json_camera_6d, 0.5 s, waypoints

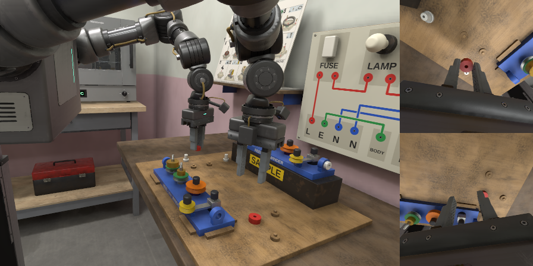R 114 91 542, -5 97 26, 76 21 -62, 42. L -9 40 789, -4 96 26, -60 18 -78, 25. Camera 316, 5 -97 -26
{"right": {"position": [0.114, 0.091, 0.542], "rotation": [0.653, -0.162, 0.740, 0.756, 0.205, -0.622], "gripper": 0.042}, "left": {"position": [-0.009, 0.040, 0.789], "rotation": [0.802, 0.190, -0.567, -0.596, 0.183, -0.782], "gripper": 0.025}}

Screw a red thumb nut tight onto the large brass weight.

{"right": {"position": [0.114, 0.090, 0.542], "rotation": [0.653, -0.162, 0.740, 0.756, 0.205, -0.622], "gripper": 0.042}, "left": {"position": [-0.053, 0.028, 0.691], "rotation": [0.626, 0.232, -0.745, -0.779, 0.126, -0.615], "gripper": 0.000}}
